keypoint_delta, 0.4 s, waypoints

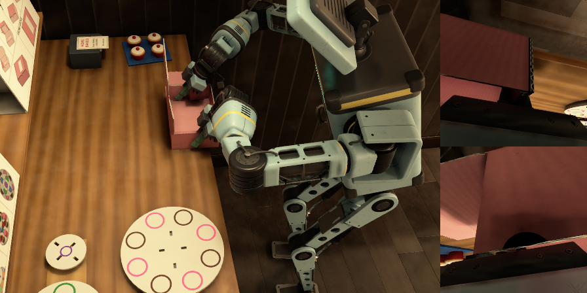R -64 1170 1278, -57 81 -10, 17 0 -99, 2. L 1 1161 1054, -52 85 -7, 15 0 -99, 9. Base. Camera 2092, 5 74 67, 100 -7 0

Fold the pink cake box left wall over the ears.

R499516502501500495499500504 L497521501502502502502502494 B500500500
